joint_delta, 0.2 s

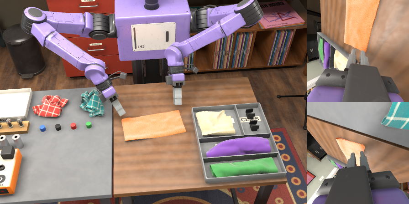R joints 151 63 23 137 -81 -38 146, 428 -166 55, 40 43 -81, -83 -20 -52, 16. L joints 131 29 55 142 -94 -79 56, 395 79 55, 62 -1 -78, -78 -11 -62, 16. Torso joints 618. Base. Camera 1461 -80 1177, -69 4 -72, 8 100 -2

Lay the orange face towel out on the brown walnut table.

R503501500501503498500500 L502499502500504500500500 B500500500
